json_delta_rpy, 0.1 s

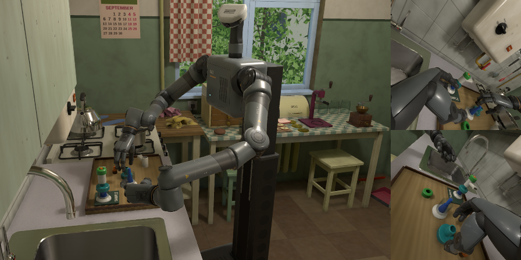R 563 -9 74, 3 3 -100, 70 71 5, 59, tips 17 9 124, 27 84 125, 6 85 125, -13 41 67. L 595 281 137, -24 -95 -20, -96 22 15, 35, tips 17 -11 124, 27 -81 125, 6 -44 75, -13 -40 67. Camera 864 1374 726, -39 -86 -33, -91 41 2

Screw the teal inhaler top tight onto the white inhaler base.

{"right": {"position": {"x": -0.2, "y": 0.6, "z": -6.1}}}
